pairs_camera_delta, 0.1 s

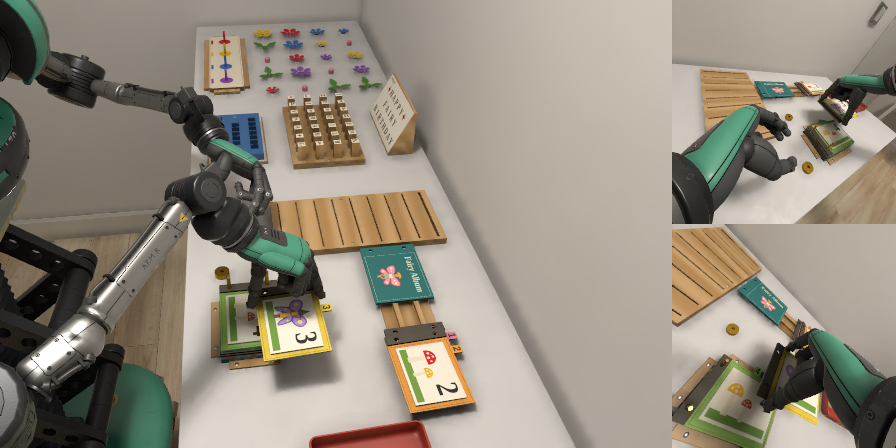R -71 104 900, 2 83 56, 98 -12 14, 61, tips 15 -5 125, 15 95 127, 6 45 63, -10 42 56, -22 42 51. L -168 -24 1052, -4 96 -29, -100 -4 1, 33, tips 15 -23 124, 24 -71 126, 7 -71 125, -10 -41 66, -22 -39 60. Base. Camera 719, 2 -78 -62

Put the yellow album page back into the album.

R: position x=-34 y=-7 z=+14 rotation rx=-0.7 ry=+1.0 rz=+1.2 grip=-15 thumb thumb_x=+1 thumb_y=+42 thumb_z=+1 index index_x=+2 index_y=-40 index_z=-1 middle middle_x=+0 middle_y=-1 middle_z=+0 ring ring_x=-1 ring_y=+0 ring_z=+1 little little_x=+1 little_y=-1 little_z=+1 | L: position x=+0 y=+0 z=+0 grip=+1 thumb thumb_x=+0 thumb_y=+0 thumb_z=+0 index index_x=+0 index_y=+0 index_z=+0 middle middle_x=+0 middle_y=+0 middle_z=+0 ring ring_x=+0 ring_y=+0 ring_z=-1 little little_x=+0 little_y=+0 little_z=+0 | base forward=+0 left=+0 turn_left=+0.0
